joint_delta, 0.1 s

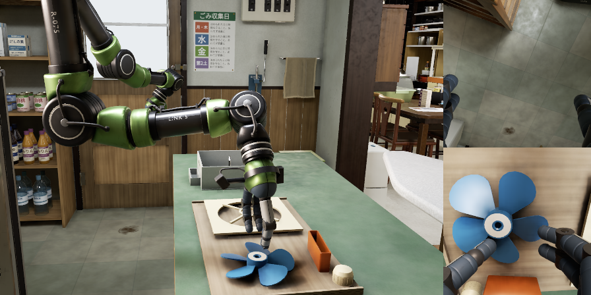R joints 23 -3 102 -35 -86 -105, 415 -423 73, 6 4 -100, 14 99 4, 47, tips 0 -33 145, 12 32 147, -12 32 147. L joints 41 32 52 -27 -114 -45, 442 594 68, 0 0 -100, -100 0 0, 126, tips 0 75 145, 12 -74 147, -12 -74 147. Torso joints 719. Base. Camera 65 -1089 427, 36 90 -24, 93 -37 2

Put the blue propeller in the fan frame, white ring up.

R529496500506519478501t500499500i500500500m500500500 L500500499500501500500 B500500500
